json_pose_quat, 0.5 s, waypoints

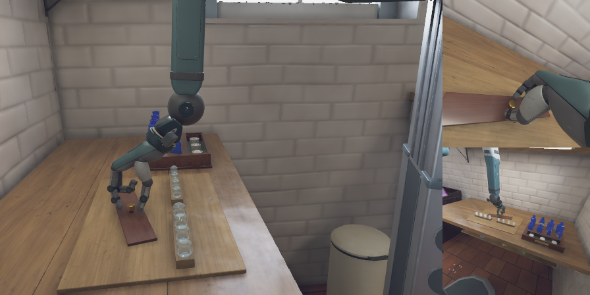R 532 223 833, -2 21 -98, 99 13 0, 18, tips 15 24 124, 16 70 125, 6 43 74. Camera 145 840 1159, 28 -92 -28, -96 -29 0
{"arm": {"position": [0.532, 0.223, 0.833], "rotation": [0.077, -0.658, -0.746, -0.070], "gripper": 0.018, "thumb": [0.015, 0.024, 0.124], "index": [0.016, 0.070, 0.125], "middle": [0.006, 0.043, 0.074]}}

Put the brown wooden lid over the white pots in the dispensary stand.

{"arm": {"gripper": 0.010, "thumb": [0.015, 0.030, 0.124], "index": [0.016, 0.063, 0.125], "middle": [0.006, 0.043, 0.075]}}
